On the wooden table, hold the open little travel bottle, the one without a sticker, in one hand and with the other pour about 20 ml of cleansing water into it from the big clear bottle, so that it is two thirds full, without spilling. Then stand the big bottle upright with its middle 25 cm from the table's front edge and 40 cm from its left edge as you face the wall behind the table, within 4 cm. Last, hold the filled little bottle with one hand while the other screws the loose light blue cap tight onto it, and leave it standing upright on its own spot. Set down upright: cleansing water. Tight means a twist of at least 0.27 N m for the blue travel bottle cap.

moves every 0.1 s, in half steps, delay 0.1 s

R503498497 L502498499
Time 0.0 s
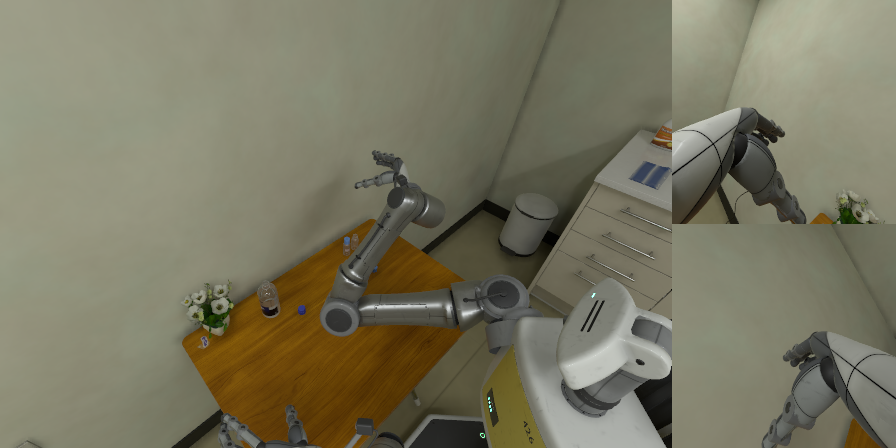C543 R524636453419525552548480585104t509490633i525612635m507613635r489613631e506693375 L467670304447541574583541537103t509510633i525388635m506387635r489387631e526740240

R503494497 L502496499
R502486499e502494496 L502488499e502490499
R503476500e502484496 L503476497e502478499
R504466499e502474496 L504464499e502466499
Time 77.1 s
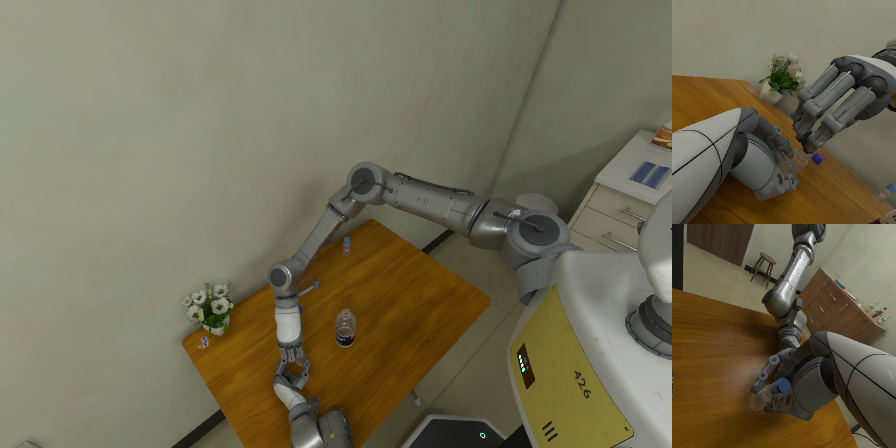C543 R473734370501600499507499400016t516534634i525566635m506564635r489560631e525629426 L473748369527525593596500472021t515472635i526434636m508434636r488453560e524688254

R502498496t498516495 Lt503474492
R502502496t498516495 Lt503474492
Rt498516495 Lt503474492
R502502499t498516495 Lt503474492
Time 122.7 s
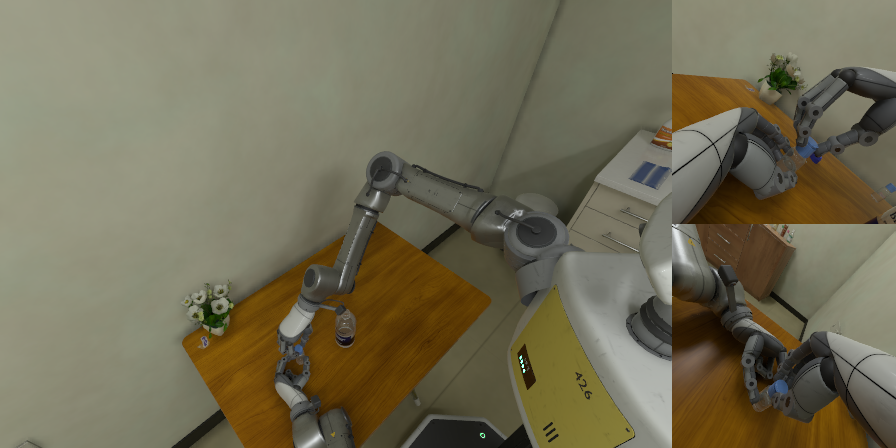C543 R474735371500600500424499435013t516535633i526564635m506564634r489559631e539631439 L474748370527525593596500472021t516468634i526430636m507430636r489453560e524689255

R503516500502542499500t503529489e513542502 L502496499502500499500t503474491i497515495m499514494
R506516500500542500500t503529488e511542501 Lt503474491
R506516500500530500500t503530488 Lt502475491
R506516500502514499500t503530488 Lt502475491
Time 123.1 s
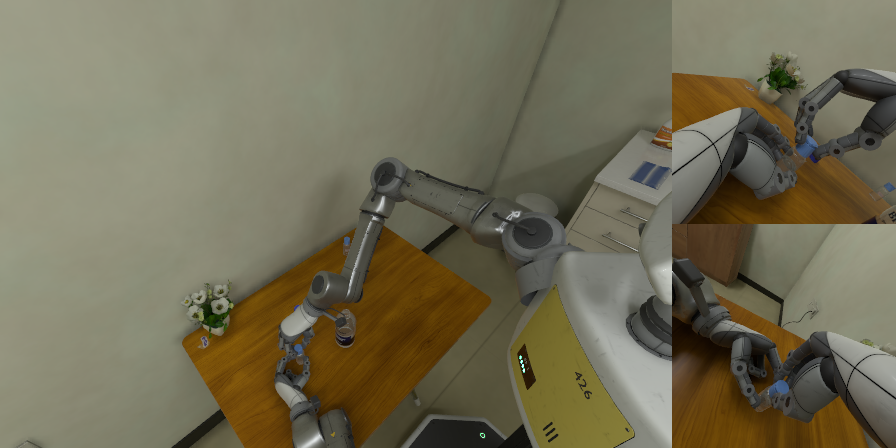C543 R474735371500600499409499460014t516534633i525564635m506564635r489559631e542637441 L474748370528524593596500472021t516467634i526429636m507430636r489453560e524689255

Rt503530488i497482493r500499500 Lt502475492
Rt503530488 Lt502475492
Rt503530488 Lt502475492
Rt503530488 Lt502475492
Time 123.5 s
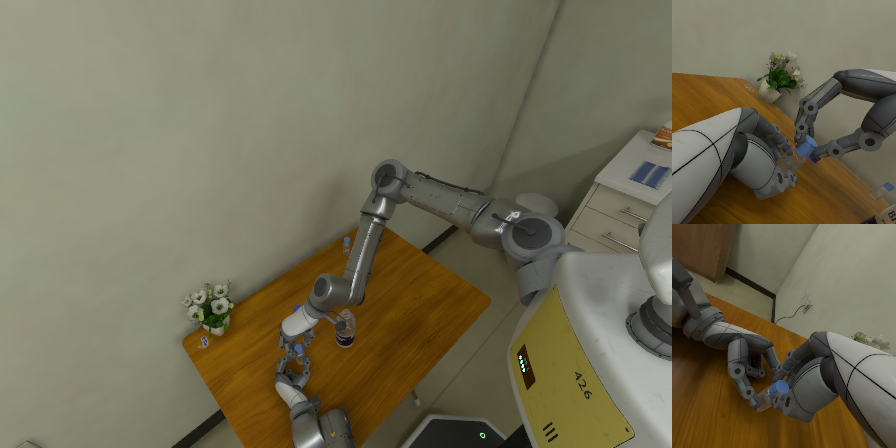C543 R474735371500600500407499464013t516534633i526563635m506564635r489559631e543638441 L474748370528524593596500471022t516467634i526429636m507430636r489453560e523689255

Rt503530488 Lt502475491
Rt503530488 Lt502475491
Rt503530488 Lt502475491
Rt503530488 Lt502475492
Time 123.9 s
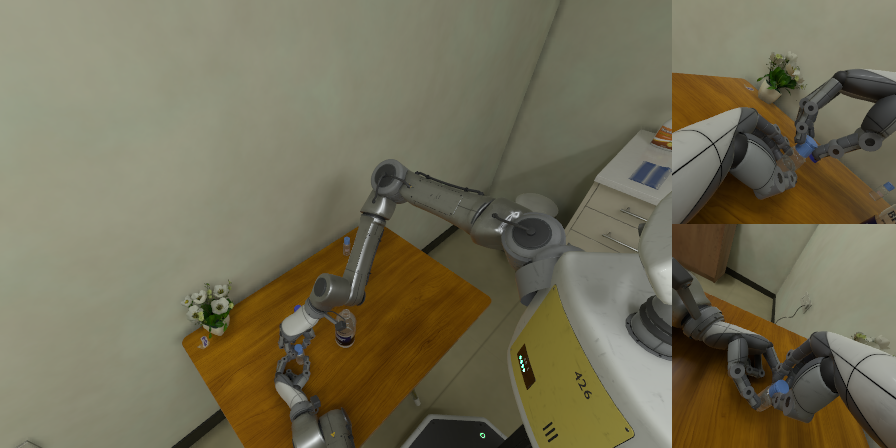C543 R474735371500600500407499464013t516535633i526563635m506564635r489558631e543638441 L474748370528524593596500471022t516467634i526429636m507430636r489453560e523689255

Rt503530488 Lt502475492
Rt503530488 Lt502475492
Rt503530488 Lt502475491
Rt503530488 Lt502475491
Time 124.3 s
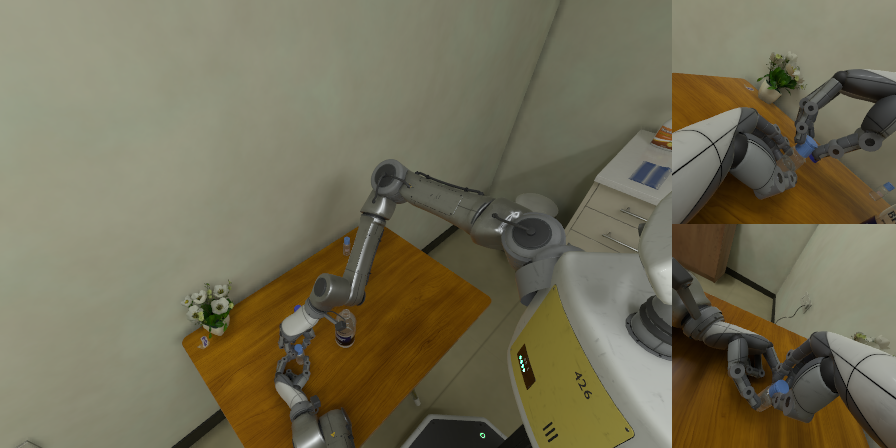C543 R474735371500600500407499464013t516535633i526563635m506564635r489558631e543638441 L474748370528524593596500472022t516467634i526429636m507430636r489453560e524689255

Rt503530488 Lt502475491
Rt503530488 Lt502475492
Rt503530488 Lt502475492
Rt503530488 Lt502475492
